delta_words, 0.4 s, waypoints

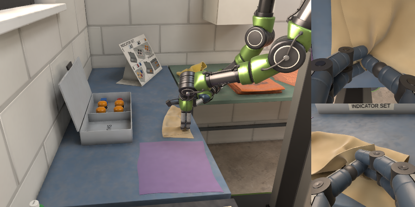R 143 548 1209, -89 31 -34, -36 0 93, 0, tips 0 -2 145, 12 -1 146, -12 6 147. L 123 561 1011, 0 100 0, 2 0 100, 0, tips 0 7 146, 12 -3 147, -12 -3 147. Base. Camera 594, 0 41 91, 100 1 0

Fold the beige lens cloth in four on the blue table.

R left 16 up 28 away 14 tipaway 0 open 1t500525484i500481488m500477488 L left 16 up 29 away 2 tipaway 0 open 1t500473483i500522487m500522487 B500500500
